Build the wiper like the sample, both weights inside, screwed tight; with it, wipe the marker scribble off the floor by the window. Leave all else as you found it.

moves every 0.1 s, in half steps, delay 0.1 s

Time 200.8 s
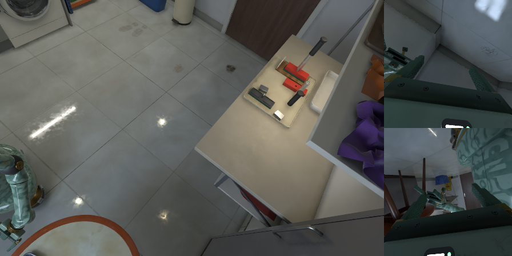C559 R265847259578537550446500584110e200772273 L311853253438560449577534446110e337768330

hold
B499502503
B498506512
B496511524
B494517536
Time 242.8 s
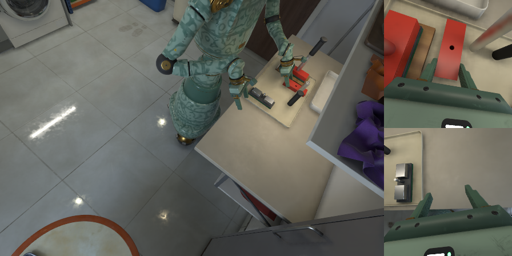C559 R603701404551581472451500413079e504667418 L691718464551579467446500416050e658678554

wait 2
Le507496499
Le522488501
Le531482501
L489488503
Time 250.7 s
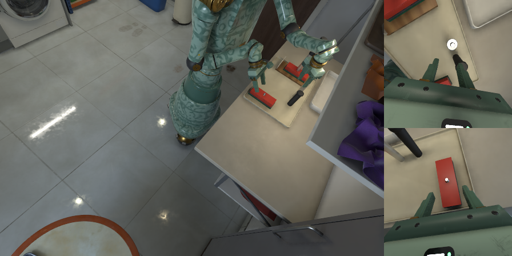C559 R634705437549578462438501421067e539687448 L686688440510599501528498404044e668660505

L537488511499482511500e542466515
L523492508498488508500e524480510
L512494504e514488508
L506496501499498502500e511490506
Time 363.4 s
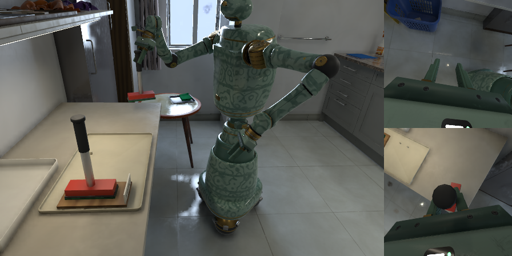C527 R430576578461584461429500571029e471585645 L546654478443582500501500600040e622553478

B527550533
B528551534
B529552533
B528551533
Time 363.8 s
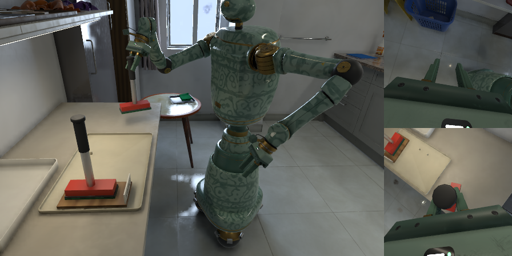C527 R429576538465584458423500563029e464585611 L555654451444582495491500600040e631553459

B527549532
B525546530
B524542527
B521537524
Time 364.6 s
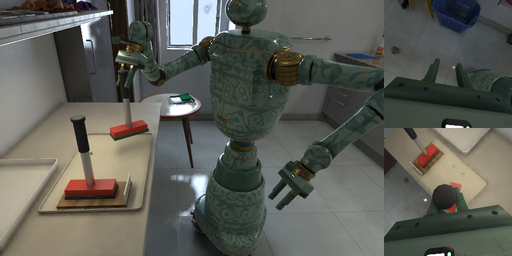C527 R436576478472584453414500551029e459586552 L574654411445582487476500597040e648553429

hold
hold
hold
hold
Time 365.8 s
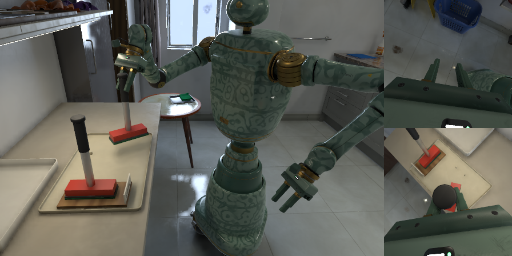C527 R435580476472583452414500550029e460587549 L575654409445582486476500597040e650553427

R494544507
R501530504500500500500
R503520503
R501510502
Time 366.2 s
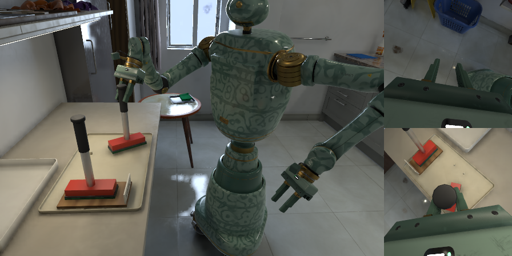C527 R434590477472583451414500550029e463596553 L575654409445582486476500597040e650553427

R501502502
hold
hold
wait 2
R500500500500500500540
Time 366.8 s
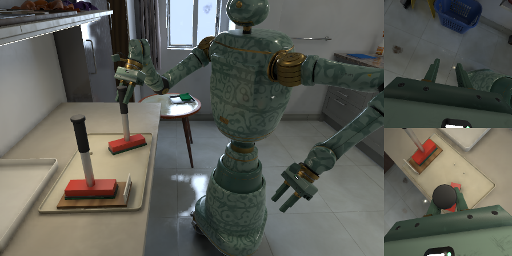C527 R434591478472582451414500550029e464597554 L575654409445582486476500597040e650553427

R500500500500500500540
R500500500500500500527
hold
hold
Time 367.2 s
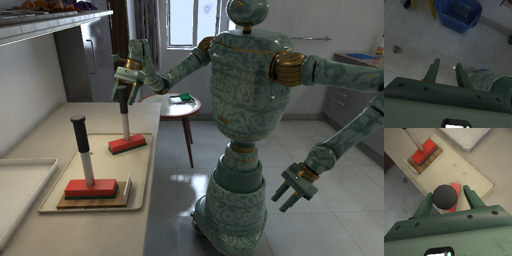C527 R434591477472582451414500550075e464597553 L575654409445582486476500597040e650553427

R503498501
R504494505
R515476528
R530456555e458466557
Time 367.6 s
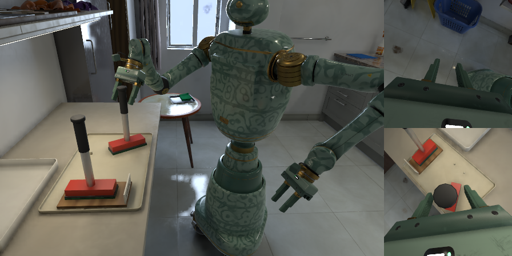C527 R434590478472583451413500550075e463597554 L575654409445582486476500597040e650553427

R542452574e441444592
R549462586e447438607
R551472587e466450599
R549480582e480462585
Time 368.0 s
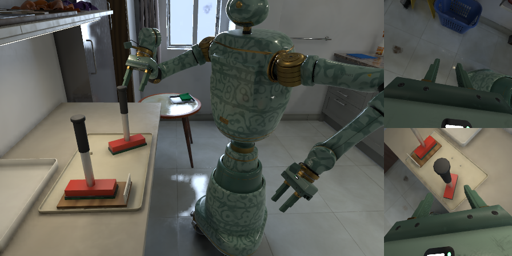C527 R443581495471582451414500551075e454588571 L575654409445582486476500597040e650553427

R537488563e490472562
R524494540e494480541
R512496519e497488520
R505498507e500494504
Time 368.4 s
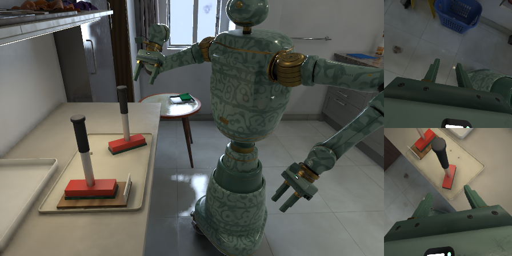C527 R450579506471582451414500550075e451582585 L575654409445582486476500597040e650553427

hold
hold
hold
hold
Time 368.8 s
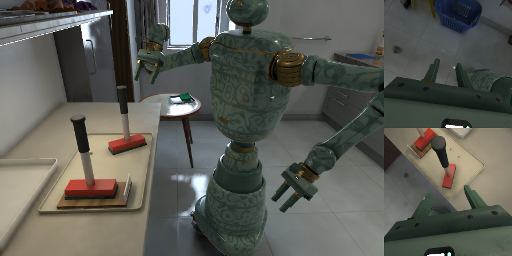C527 R450579507472582451414500550075e451582586 L575654409445582486476500597040e650553427

hold
hold
hold
hold
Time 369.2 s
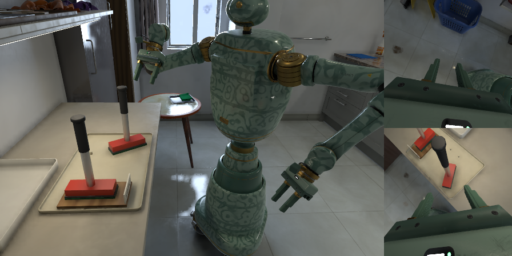C527 R450579507472583451413500550075e451582586 L575654409445582486476500597040e650553427

done
